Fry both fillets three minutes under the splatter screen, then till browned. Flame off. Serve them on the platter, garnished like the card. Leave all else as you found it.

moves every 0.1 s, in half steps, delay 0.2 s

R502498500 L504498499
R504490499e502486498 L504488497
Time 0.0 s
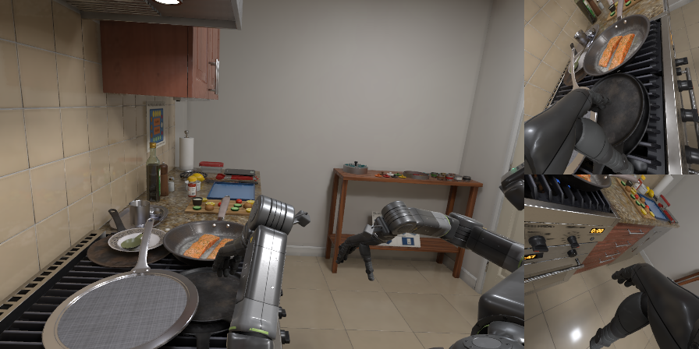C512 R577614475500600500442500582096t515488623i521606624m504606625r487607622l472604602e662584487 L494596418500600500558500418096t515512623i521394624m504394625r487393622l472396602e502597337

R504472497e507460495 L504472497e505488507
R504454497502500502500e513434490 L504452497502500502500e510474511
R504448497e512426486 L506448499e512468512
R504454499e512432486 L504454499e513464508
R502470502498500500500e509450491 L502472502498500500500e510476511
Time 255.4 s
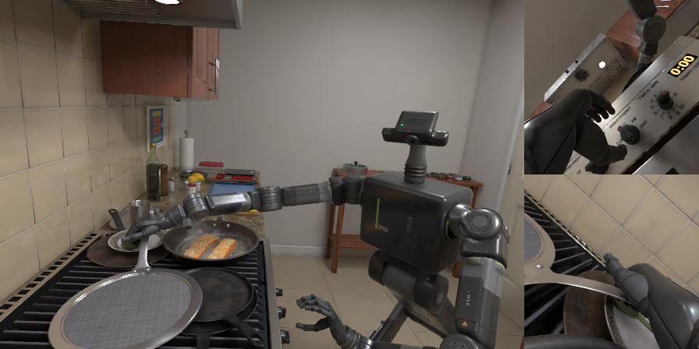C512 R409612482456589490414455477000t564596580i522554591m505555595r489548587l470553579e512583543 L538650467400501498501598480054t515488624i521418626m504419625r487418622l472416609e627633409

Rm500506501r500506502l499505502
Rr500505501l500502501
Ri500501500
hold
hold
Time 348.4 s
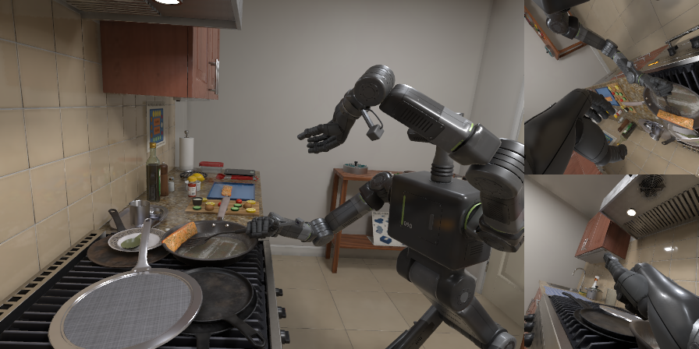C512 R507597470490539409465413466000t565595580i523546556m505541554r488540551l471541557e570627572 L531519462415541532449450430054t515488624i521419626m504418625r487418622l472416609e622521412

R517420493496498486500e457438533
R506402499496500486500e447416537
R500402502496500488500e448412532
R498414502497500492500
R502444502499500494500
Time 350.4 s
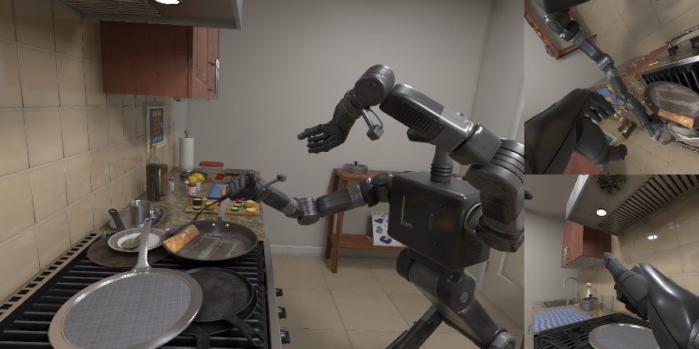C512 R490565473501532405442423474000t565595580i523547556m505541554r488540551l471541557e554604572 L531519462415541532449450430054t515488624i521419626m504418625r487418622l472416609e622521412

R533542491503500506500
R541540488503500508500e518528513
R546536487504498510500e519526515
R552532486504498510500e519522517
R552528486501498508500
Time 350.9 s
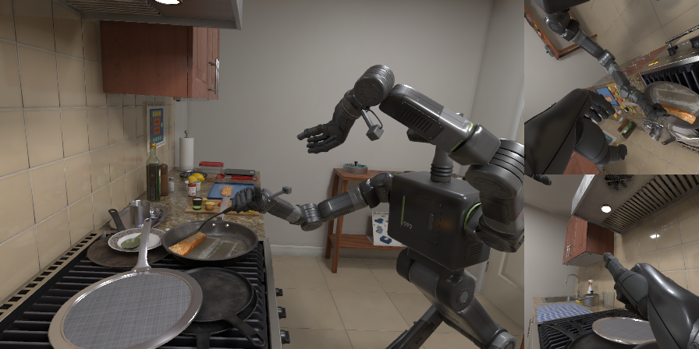C512 R496575471499533406445421473000t565595580i523547556m505541554r488540551l471541557e558611573 L531519462415542532449450430054t515488624i521419626m504418625r487418622l472416609e622521412

R550520486
R548514486500500502500
R549508488500500502500
R549508488
R547508489500500500500
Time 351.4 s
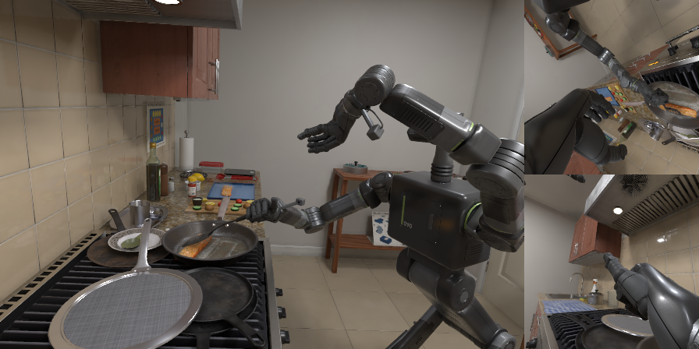C512 R508582468497535406451418471000t565595580i523546556m505541554r488540551l471541557e562615578 L531519462415541532449450430054t515488624i521419626m504418625r487418622l472416609e622521412

R545504487e492474528
R535484490500500500500e490476516
R526460496e492486501
R528444510500496500500e493488505
R544444521501492506500
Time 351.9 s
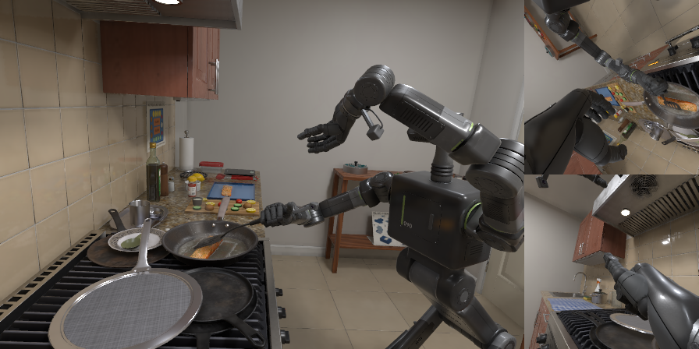C512 R518583465496536407453417470000t565595580i523546556m505541554r488540551l471541557e561611584 L531519462415541532449450430054t515488624i521419626m504418625r487418622l472416609e622521412

R567476538502486514500e510486549
R587512549503482520500e535518555
R594538556503478522500
R596542558503478522500
R592544558502476524500
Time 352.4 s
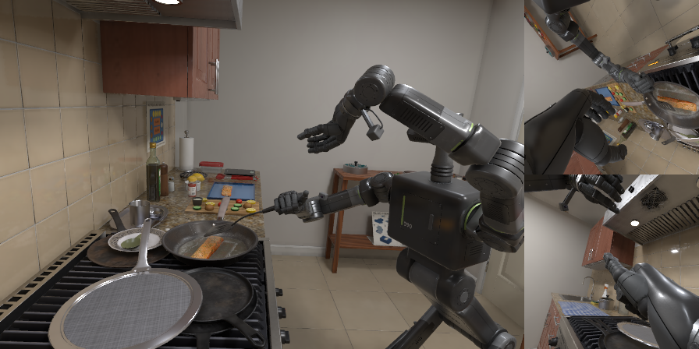C512 R530576471501537407461414466000t565595580i523546556m505541554r488540551l471541557e563610591 L531519462415541533449450430054t515488624i521419626m504418625r487418622l472416609e622521412

R586546559504478524500
R573542553503480520500
R555532544502484516500
R532518525502488510500
R514506510
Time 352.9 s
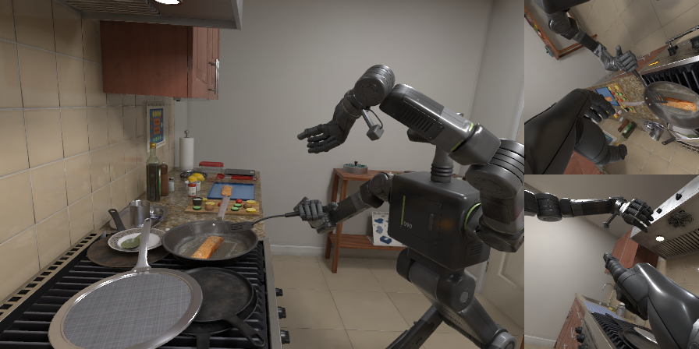C512 R551587485510541409484410458000t565595580i523546556m505541554r488540551l471541557e581625599 L531519462415541533449450430054t515488624i521419626m504418625r487418622l472416609e622521412

hold
hold
R502498500500500502500
hold
hold
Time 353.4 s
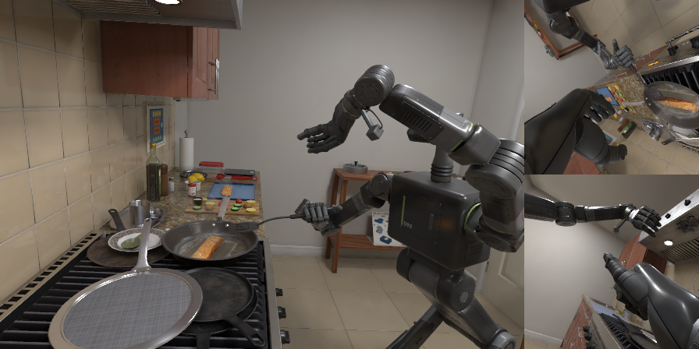C512 R555590489513541410490410457000t565595580i523546556m505541554r488540551l471541557e585627600 L531519462415542532449450430054t515488624i521419626m504418625r487418622l472416609e622521412

R504498497 L506498497
R507498495500498502500 L509498493 B501499498
R513498490 L514498488500498500500 B503498495
R516496487500496502500 L520498485500496500500 B505497492
R518498483500496500500 L523498480500494500500 B506497489
R521498479500494500500e489496492 L529498475500494500500 B507496487
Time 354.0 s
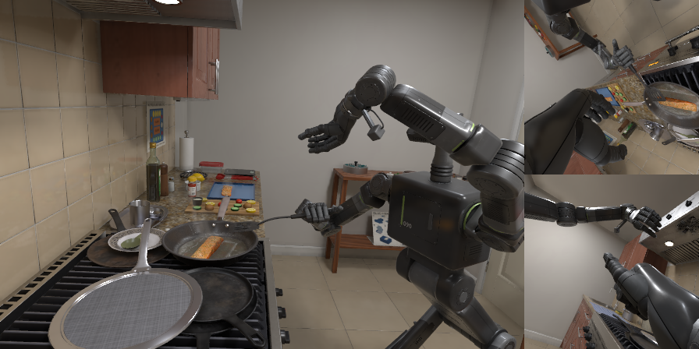C512 R556590489512542410490410457000t565595580i523546556m505541554r488540551l471541557e585628600 L531519462415541533449450430054t515488624i521419626m504418625r487418622l472416609e622521411

R528498473500494500500 L536496470500494500500 B508495485
R532498471500492502500 L541498465500494500500 B510494483
R534498470500492502500 L545500463500492500500 B511494480
R535498468500492502500 L546498460500490500500 B512493479
R539498464500492500500 L548498458500490500500 B512493478
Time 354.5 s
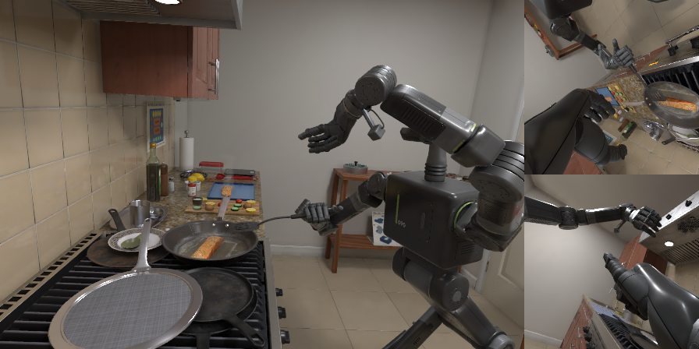C512 R556590489513541410491410457000t565595580i523546556m505541554r488540551l471541557e582628602 L531519462415541532449450430054t515488624i521419626m504418625r487418622l472416609e620521406

R542496461500490500500 L554498455500490500500 B513492477
R543498463500490500500 L554498455500490500500 B513492476
R545496463500488502500 L555496453500490500500 B514492475
R544498461500488502500 L556498455500490498500 B514492475
R542498461500490502500 L556498455500490498500e556510467 B514492475
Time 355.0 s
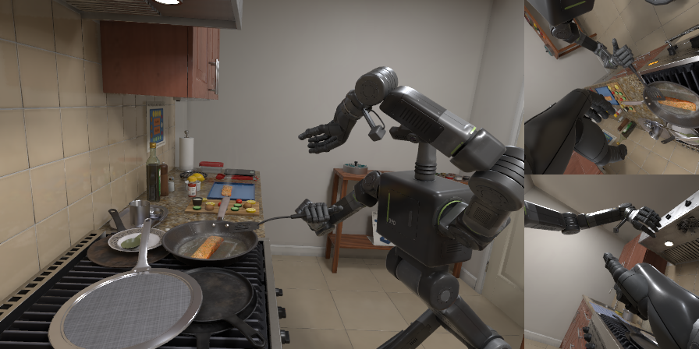C512 R556590488513541410490410457000t565595580i523546556m505541554r488540551l471541557e578629603 L531519461414541532450450429054t515488624i521419626m504418625r487418622l472416609e616523400

R540500461502490500500 L554498455500490500500e556510469 B513492476
R541498465500490500500 L554498459500492500500 B513492476
R539496466500490502500e480496479 L550498460500492500500 B512493478
R537496468500492502500e483496480 L547498462500492500500 B512493479
R532498471500492502500e483498480 L541498465500492500500 B510494481
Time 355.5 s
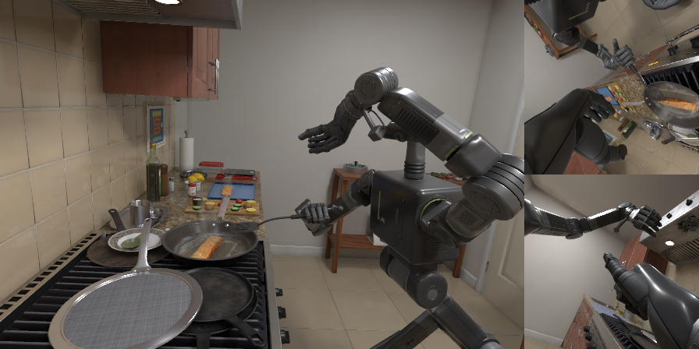C512 R556590488513541410490410457000t565595580i523546556m505541554r488540551l471541557e574629605 L532519461415541533449450430054t515488624i521419626m504418625r487418622l472416609e612527396

R530500475500492500500 L539498468500492498500 B510494483
R527498480500494500500 L534496474498494498500 B508495485
R524496482500496500500 L531496479498494500500 B507496487
R518496485500496502500 L524498484 B505497489
R515496490500496502500 L518498487500496500500 B504498492
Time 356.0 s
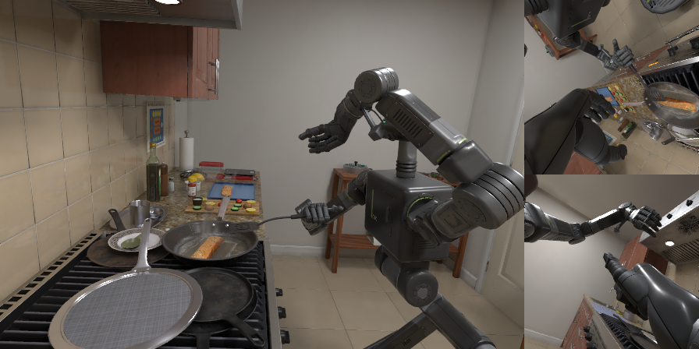C512 R556590488513542410490410457000t565595580i523546556m505541554r488540551l471541557e571629606 L532519461415542532449450430054t515488624i521419626m504418625r487418622l472416609e606531394

R511498492 L513498492 B503498495
hold
hold
hold
L502498502
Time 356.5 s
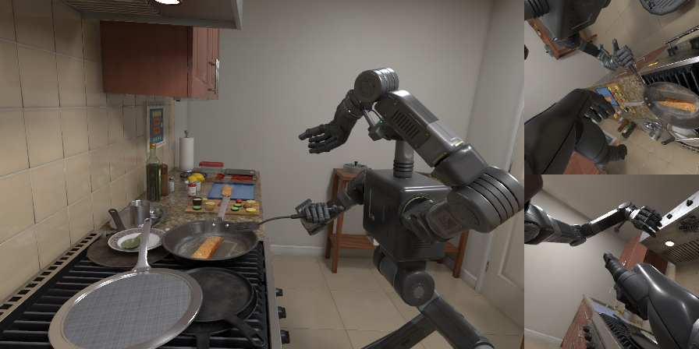C512 R556590488513542410490410457000t565595580i523546556m505541554r488540551l471541557e569629606 L532519461415542532449450430054t515488624i521419626m504418625r487418622l472416609e604532394

hold
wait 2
Li500499500
Lt500505501i501493501m501497501r500505498l500501500
Lt500513501i502485501m501489501r500520490l502515499
Lt500520499i502483499m502481500r502539469l505537486
